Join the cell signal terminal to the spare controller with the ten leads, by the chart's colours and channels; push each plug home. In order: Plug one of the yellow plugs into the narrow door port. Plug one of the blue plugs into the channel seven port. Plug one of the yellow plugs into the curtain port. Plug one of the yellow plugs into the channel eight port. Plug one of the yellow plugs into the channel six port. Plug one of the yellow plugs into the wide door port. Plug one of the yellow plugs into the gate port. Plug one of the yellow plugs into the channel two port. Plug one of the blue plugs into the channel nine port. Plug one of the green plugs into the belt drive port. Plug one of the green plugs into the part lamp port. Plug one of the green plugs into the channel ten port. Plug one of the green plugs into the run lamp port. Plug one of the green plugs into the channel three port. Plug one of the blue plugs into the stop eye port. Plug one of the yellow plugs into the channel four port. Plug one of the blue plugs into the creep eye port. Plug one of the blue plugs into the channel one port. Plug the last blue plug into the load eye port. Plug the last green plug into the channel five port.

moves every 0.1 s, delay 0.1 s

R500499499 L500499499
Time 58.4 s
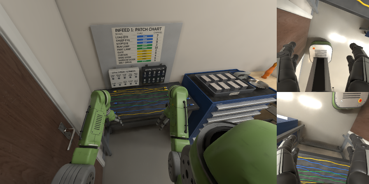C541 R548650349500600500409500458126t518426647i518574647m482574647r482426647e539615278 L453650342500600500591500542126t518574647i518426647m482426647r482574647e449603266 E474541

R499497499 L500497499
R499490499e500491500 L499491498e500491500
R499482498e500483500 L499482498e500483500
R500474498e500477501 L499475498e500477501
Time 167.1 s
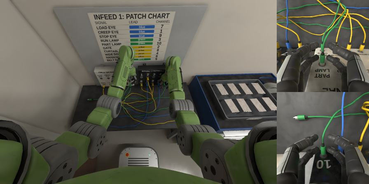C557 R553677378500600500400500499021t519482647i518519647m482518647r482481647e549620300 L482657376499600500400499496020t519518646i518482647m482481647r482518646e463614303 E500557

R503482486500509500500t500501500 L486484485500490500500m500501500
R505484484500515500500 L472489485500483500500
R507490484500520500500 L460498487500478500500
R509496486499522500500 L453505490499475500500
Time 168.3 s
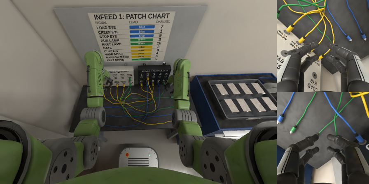C557 R563672365500600500432500574019t519483647i518518647m482518647r482482647e553627290 L435658365500600500443500418019t519517647i518482647m482482647r482518647e441624293 E500557

R506511495500523500500 L453515491500474500500
R505513496500523501500 L456521491500475500500
R504516497500524501500 L460530492500477500500
R503517500500523501500 L466537492500479499500
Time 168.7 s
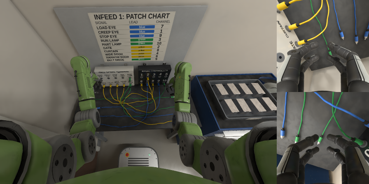C557 R565678363498600499465500594019t519483647i518518647m482518647r482482647e554630288 L414668362501600499480500402019t519517647i518482647m482482647r482518647e434629292 E500557

R503518501500522501500 L472541493500481499500
R502518501500520501500 L478540494500484499500
R501515501500515501500 L485531496501489500500
R500510500500510500500 L490522497501493500500
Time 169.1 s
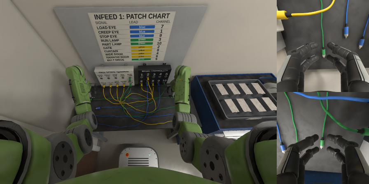C557 R566685364497600499490501600019t519483647i518518647m482518647r482482647e555631289 L404683360503600499502499400019t519517647i518482647m482482647r482518647e430632289 E500557

R501504500501505500500 L496510498501496500500
L499503498
hold
R500499498
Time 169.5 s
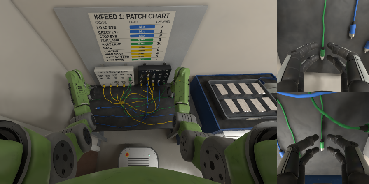C557 R566687364497600500497500600019t519483647i518518647m482518647r482482647e555632288 L402687360504600500508499400019t519517647i518482647m482482647r482518647e430632289 E500557

R500500498 L501500499
R501506498 L501505499
R502512497 L501512499500499500500
R502515497500501500500 L501515499
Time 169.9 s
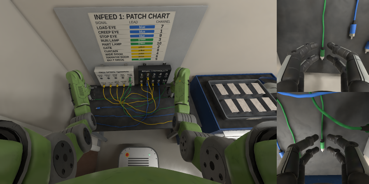C557 R566690364497600500497500600019t519483647i518518647m482518647r482482647e555632288 L402689360503600500508499400019t519517647i518482647m482482647r482518647e430632289 E500557

R501516497 L501515499
R501514498 L501514499
R500512499t500502500i500497500m500498500r500503500 L500512499t500498500i500502500m500503500r500498500
R500507499t500505498i500493498m500494498r500507498 L500507499t500495498i500506498m500506498r500493498
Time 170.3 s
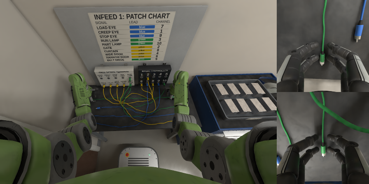C557 R567695364497600500497500600018t519483647i518517647m482517646r482483647e555633288 L402695360503600500508499400019t519517647i518483647m482483647r482517647e430633289 E500557

R500506498t500511496i500486495m500486495r500515495 L500506498t500490496i500514495m500513495r500485495
R500506499t500517492i500477489m500476489r500525489 L501506499500499500500t500484493i500523490m500523490r500476490
Rt500522488i500469481m500467481r500533481 Lt500478488i500531482m500532481r500467481
Rt500523486i500468478m500462475r500539475 Lt500477486i500532478m500538475r500462475
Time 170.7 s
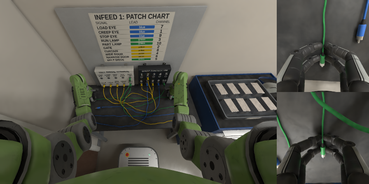C557 R567696365497600500498500600000t519492644i518507643m482512645r482488645e554633289 L402696361502600500509500400000t519508643i518494643m482488645r482512645e430633290 E500557

Lr500462475
Rt500523486m500463476
Lm500537476
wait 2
R499495497500498500500 L504494497500502500500
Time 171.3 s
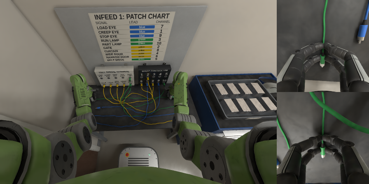C557 R567696364497600500498500600000t519493644i518506643m482511644r482488644e554633289 L402696361502600500509500400000t519507643i518495643m482489644r482511644e430633290 E500557

R498486496500496499500 L508484496500504501500
R495474496500492499500 L514473496500508501500
R493468493500487498500m500462475 L522469494500512501500m500538476
R490467492500481499500 L530469493500517501500
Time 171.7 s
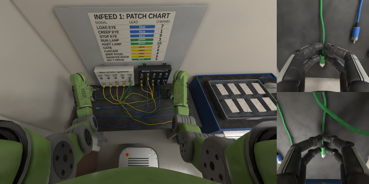C557 R565689362499600500489500599000t519493644i518506643m482511645r482489644e553633285 L407689358501600500501500400000t519507643i518495643m482488644r482511644e434634285 E500557

R488470492500477500500 L535471494499520501500
R486472495499476500500 L538473496499523500500m500538475
R484475497499475500500 L539474498499524499500r500462475
R482477499499475500500 L540476499499525499500
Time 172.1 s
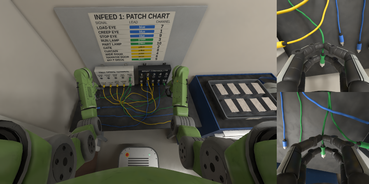C557 R560677361500600500458500591000t519493644i518506643m482511645r482489644e551631286 L421677357500600500472500404000t519507643i518495643m482488645r482511644e439635285 E500557

R480479500499475500500 L540477501499526500500
R480480500499476500500 L539479502500526500500
R479481501500476500500 L539480503500526499500
R478482503500475500500 L538482504499527499500
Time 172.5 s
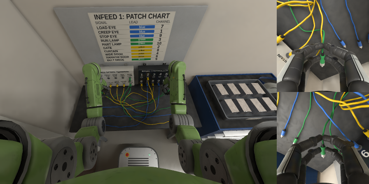C557 R552668360500600500429500571000t519493643i518506643m482511645r482489644e548627287 L437668357499600500439500421000t519505643i518496642m482488645r482511644e445632285 E500557

R477483504500475501500 L537483505499527500500
R476483505500476501500 L536483506500526500500
R476484506500476500500 L536484507500526499500
R476485508500476500500 L535485509500526499500
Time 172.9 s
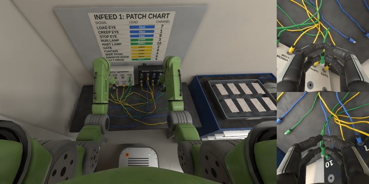C557 R542662363500600500409500541000t519493643i518506643m482511645r482489644e544622290 L452661360499600500414499449000t519506643i518496642m482488645r482511644e450626288 E500557

R476486509500476500500 L534486510500526499500
R477488512500477500500 L530488513500525499500
R480492514500480500500e491482515 L526492516500522500500
R487498516500486501500 L516499517501516500500
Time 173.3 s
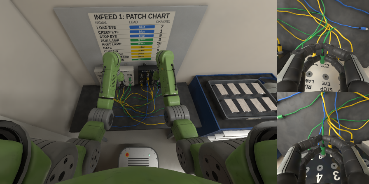C557 R531657369501600499400501505000t519493643i518506643m482511645r482489645e540616296 L467657366500600499401499488000t519506643i518496642m482488645r482511644e456620295 E500557

R494503515500492501500 L507503516501510499500
R498504508 L502504509
R500501502501499500500 L500500502501501500500
hold
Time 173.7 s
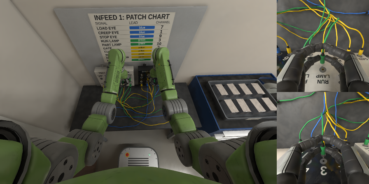C557 R530659373500600499400500498000t519495643i518505642m482511645r482489645e539615298 L469659370500600499400500497000t519506643i518496642m482488645r482511644e457620298 E500557

R500498497
L500499498
hold
hold
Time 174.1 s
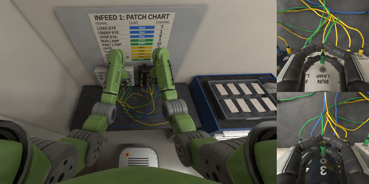C557 R530658373500600500400500497000t519494643i518505642m482511645r482489645e539615299 L469658371500600500400500497000t519506643i518496642m482488645r482511644e457620298 E500557

hold
Le500482498
Le500482498
hold
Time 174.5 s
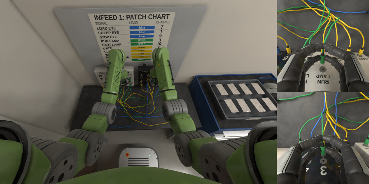C557 R530659373500600500400500497000t519494643i518505642m482511645r482489645e539615298 L469658371500600500400500497000t519506643i518496642m482488645r482511644e457620298 E500557

R500499500 L499499500
R500499503 L498499503500499500500
R500498504500501500500 L498499505
R500499504 L499499505
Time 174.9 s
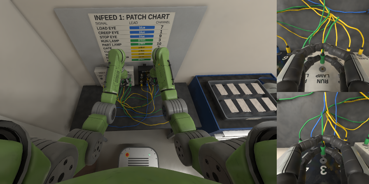C557 R530658374500600500400500497000t519494643i518505642m482511645r482489645e539614300 L469658372500600500400500496000t519506643i518496642m482488645r482511644e457620300 E500557

R500499504 L500499504
R500499504 L500499503
R500499504 L500499503
R500499505 L500499505
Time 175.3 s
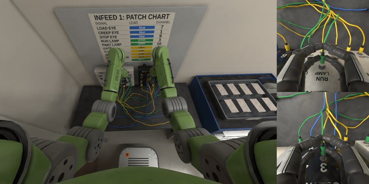C557 R530658376500600499400500498000t519494643i518505642m482511645r482489645e539613302 L469658374500600500400500496000t519506643i518496642m482488645r482511644e457619301 E500557

R500499507 L499500507
R500499509 L499500509
R500500510 L499499511
R500499511 L499499512
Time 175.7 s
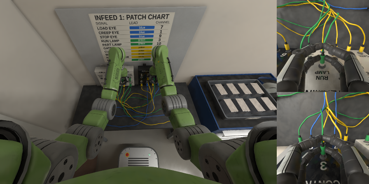C557 R529658380500600499400500498000t519494643i518505642m482511645r482489645e539612307 L469659378500600500400500496000t519506643i518496642m482488645r482511644e457618306 E500557

R500499512 L499499512
hold
R500500505 L499500505
R500500500 L499500501
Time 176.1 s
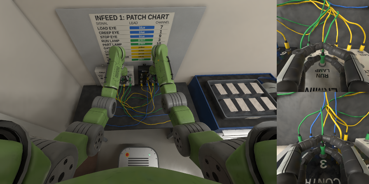C557 R529658381500600499400500498000t519494643i518505642m482511645r482489645e539611308 L469658379500600500400500496000t519506643i518496642m482488645r482511644e457617307 E500557

R500500498 L500500499
Rt500522487
hold
Ri500469479m500462475
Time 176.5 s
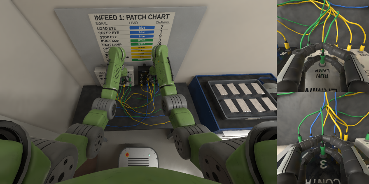C557 R529658379500600500400500498000t519494643i518505642m482511645r482489645e539612304 L469658377500600500400500496000t519506643i518496642m482488645r482511644e457618304 E500557

Rt500522486r500539474
Rt500519488i500472482m500465478r500536478 Lt499481489i500527482m500535478r500465478
Rt500508496i500486493m500480490r500521490 Lt500493496i500512493m500521490r500480490
Rt500493502i500505502m500499500r500502500 Lt500506502i500494502m500502499r500499500
Rt500488503i500512504m500506502r500494502 Lt500511504i500487504m500494502r500506502
Rt500487503i500515504m500507501r500494501 Lt500512504i500484505m500494502r500507502
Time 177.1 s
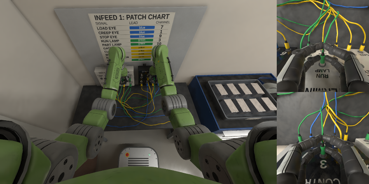C557 R529658379500600500400500498000t519492644i518506643m482513646r482487646e539612304 L469658377500600500400500496000t519508644i518494643m482487645r482513645e457618304 E500557

Ri500510502m500506501r500494501 Li500490503m500494502r500506502
Rt500498500m500503500r500497500 Lt500502501m500497501r500503501
Rm500500501r500499500 Lm500499500r500501500
R500495495m500499500r500501500 L500494494500499500500t500499500i500501500m500501500r500499500
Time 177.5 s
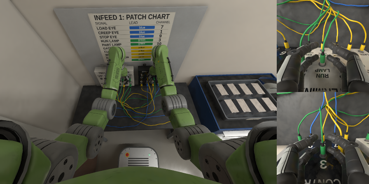C557 R529658378500600499400500498021t519482646i518518646m482519647r482482647e539612303 L469659376500600500400500496020t519518647i518482647m482481647r482519647e457618302 E500557

R500488491500502500500i500499500 L500487490500498500500
R504485485500506500500 L497484487500493500500r500499500
R511487479500511500500 L490488484500486500500
R518495474500517500500 L483496482499479500500
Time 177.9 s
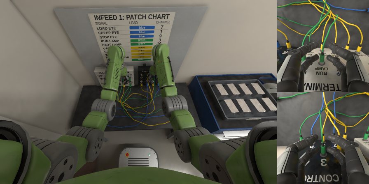C557 R530654374500600500400500504020t519482646i518517646m482518647r482482647e540613299 L468654373500600500401500489019t519517647i518483647m482482647r482518647e456618299 E500557

R524503471500521500500 L479503483499476500500
R527509470499524500500 L478507485500475500500
R528512471499525500500 L477509486500474500500
R528513471499524500500 L477510486499474500500
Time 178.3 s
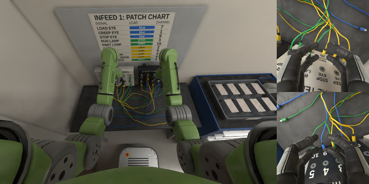C557 R540655363499600501406499534019t519482646i518517646m482518647r482483647e545619289 L459656367500600500410500456019t519517647i518483647m482482647r482518647e452622294 E500557

R528513470499524500500 L477510486499474500500
R528514468499524500500 L477511485500474500500
R528517466499524500500 L477512484500474500500
R528520465499523499500 L477515483500475500500
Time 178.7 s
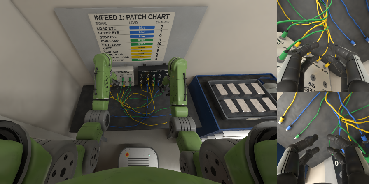C557 R552661351499600501423499564019t519482646i518517646m482518647r482483647e549627276 L449660361501600500433500425019t519517647i518483647m482482647r482518647e448626288 E500557

R527522465498522500500 L477517483499475500500
R526525464498520500500 L476520482499474500500
R524526464499519500500 L475523481499474500500
R523527464499518500500 L475527479500475500500
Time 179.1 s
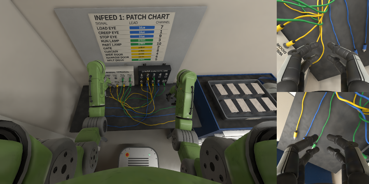C557 R563671336499600499446500584019t519482646i518517646m482518647r482483647e550635263 L439668355501600499465500406019t519517647i518483647m482482647r482518647e444634282 E500557

R523527464499517501500 L475529478500475500500
R522526465499517501500 L475530478500475499500
R520524468500516500500 L477529479500476499500
R517520473500513500500 L481525482500480500500
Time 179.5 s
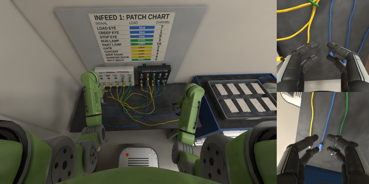C557 R573683320497600500472500596019t519482646i518517646m482518647r482483647e549641251 L428682345503600500505500400019t519517647i518483647m482482647r482518647e442641273 E500557

R513515479499509500500 L485518487500485500500
R508509488499506500500 L491511492500491500500
R503503495 L496505496500496500500
R501500498
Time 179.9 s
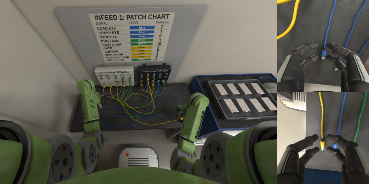C557 R576688315496600499482500598019t519482646i518517646m482518647r482483647e547642247 L424688342503600500520499402019t519517647i518483647m482482647r482518647e442642269 E500557

hold
hold
R500506499 L500503498500503500500
R500512500500501500500 L500509496500505500500
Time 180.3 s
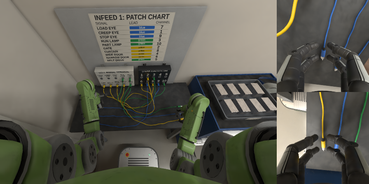C557 R577689314497600499481500598019t519482646i518517646m482518647r482483647e547642247 L423688342503600500519499402019t519517647i518483647m482482647r482518647e442642269 E500557

R501516500 L500514496500505500500
R500516499 L499517497501504500500
R500515499 L500516498501503500500
R500512499t500502500i500498500m500498500r500502500 L500514498t500498499i500501499m500502499r500499499
